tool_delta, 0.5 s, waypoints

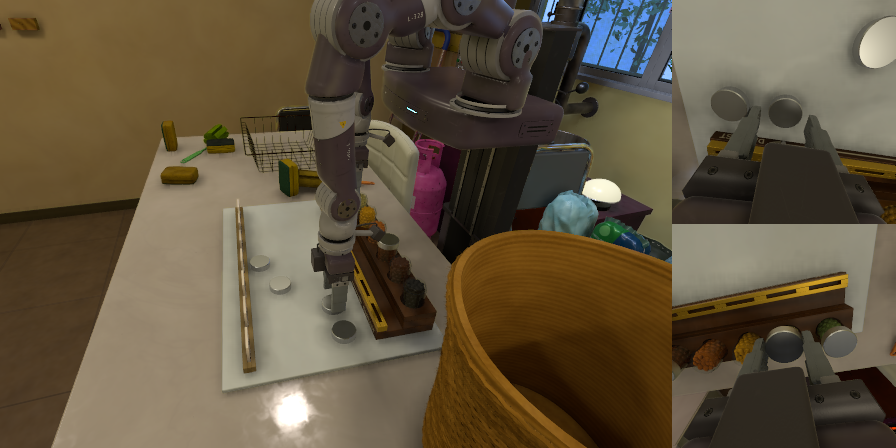R 56 447 888, -1 100 0, -24 0 97, 47. L 14 535 570, 0 100 0, -24 0 97, 59. Base. Camera 582, 2 54 84, 100 -3 0

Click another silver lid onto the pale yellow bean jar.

R474504509500499500491 L500501500500500500500 B500500500
